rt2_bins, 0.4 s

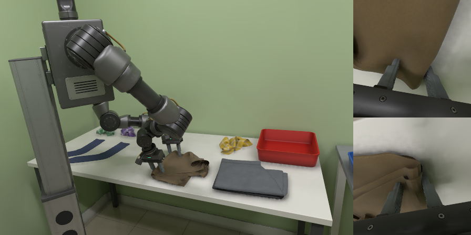R 329 15 20, 27 8 -96, -63 77 -11, 36. L 484 135 18, 7 -9 -99, -63 77 -12, 46. Base. Camera -41 -1026 636, 41 86 -30, 89 -45 -8

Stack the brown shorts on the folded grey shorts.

0 131 125 128 128 127 128 195 130 125 129 129 129 128 171 128 128 128
